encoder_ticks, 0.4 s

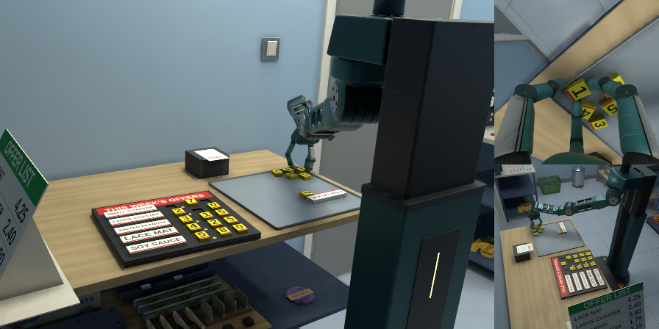R joints 27 61 34 -27 -66 -134, 625 -323 807, 0 1 -100, -38 93 1, 42, tips 0 -29 153, 25 15 152, -25 15 152. Torso joints 548. Base. Camera -674 781 1377, 79 -52 -32, -54 -84 5
2350,2746,2437,1737,1295,520,42,0,-29,153,25,15,152,-25,15,152,548,0,0,2048

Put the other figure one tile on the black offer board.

2337,2717,2499,1737,1260,516,41,0,-29,153,25,15,153,-25,14,152,547,0,0,2048
